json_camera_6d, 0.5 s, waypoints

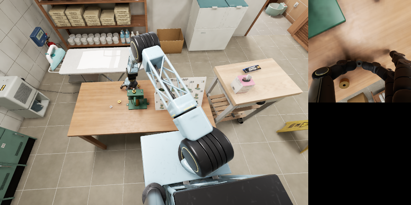R -227 -129 1294, -17 41 89, -89 -45 3, 13, tips 0 -20 158, 30 94 177, 0 16 160, -30 95 176. Base. Camera 1879, 0 -49 -87
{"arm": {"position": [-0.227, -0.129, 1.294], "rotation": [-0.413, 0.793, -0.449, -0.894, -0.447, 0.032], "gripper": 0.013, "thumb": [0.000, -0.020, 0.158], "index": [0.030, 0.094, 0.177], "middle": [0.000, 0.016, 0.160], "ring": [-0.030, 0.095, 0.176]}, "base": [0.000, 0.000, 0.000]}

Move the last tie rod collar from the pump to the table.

{"arm": {"position": [-0.227, -0.125, 1.301], "rotation": [-0.420, 0.791, -0.446, -0.890, -0.456, 0.030], "gripper": 0.000, "thumb": [0.000, -0.013, 0.154], "index": [0.030, 0.094, 0.177], "middle": [0.000, 0.004, 0.153], "ring": [-0.030, 0.095, 0.176]}, "base": [0.000, 0.000, 0.000]}
